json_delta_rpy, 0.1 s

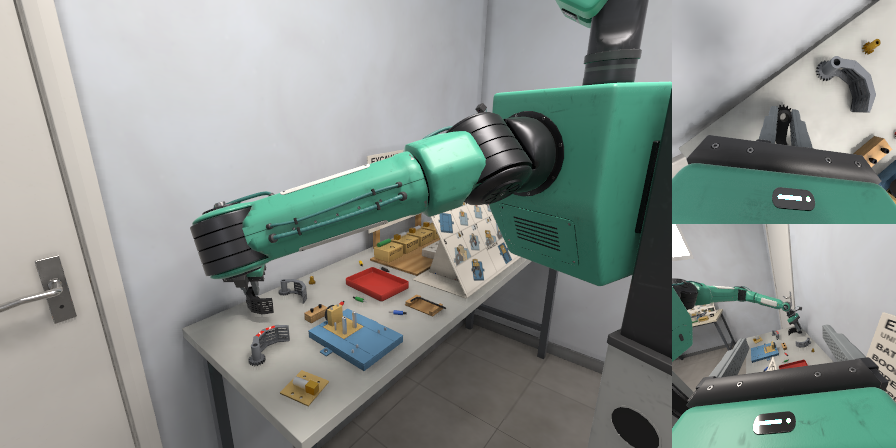R 582 -146 435, -7 100 -7, 100 7 5, 110. L 623 536 66, 42 -22 -88, -45 -89 0, 19. Base. Camera -344 689 546, 87 -39 -30, -42 -91 -5

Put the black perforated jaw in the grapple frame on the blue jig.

{"left": {"position": {"x": -0.6, "y": -0.4, "z": 3.3}, "grip": 0.10}}
